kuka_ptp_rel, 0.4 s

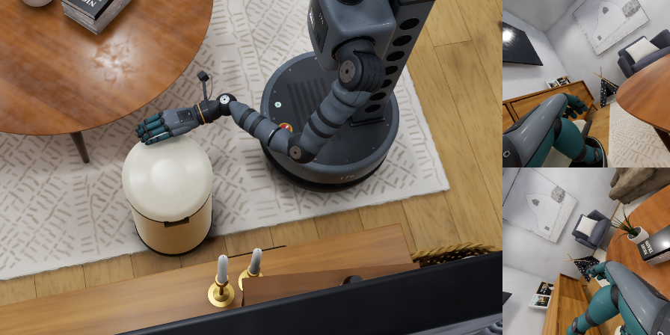R joints 53 35 -13 144 32 -95 139, 447 -118 864, 66 75 4, 74 -63 -24, 96, tips 15 -12 123, 21 106 124, 4 106 125, -13 107 122, -28 104 102. L joints 29 18 -62 81 -50 -58 101, 569 65 429, 69 0 -72, -71 -19 -68, 75, tips 15 -1 125, 21 -91 126, 4 -92 125, -12 -89 122, -27 -92 108. Torso joints 327. Camera 588 965 2254, -13 -37 -92, -97 22 5

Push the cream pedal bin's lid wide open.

L: PTP_REL {A1 -0.18, A2 2.17, A3 8.78, A4 15.35, A5 9.76, A6 -13.93, A7 -5.42}
L: GRIP(51.7)
L: SET_thumb({thumb_x -0.7, thumb_y 5.3, thumb_z -2.1})
L: SET_index({index_x 0.0, index_y 3.0, index_z -0.9})
L: SET_middle({middle_x 0.0, middle_y 6.1, middle_z 0.0})
L: SET_ring({ring_x 0.0, ring_y 2.5, ring_z 0.0})
L: SET_little({little_x -0.2, little_y 2.8, little_z 1.0})
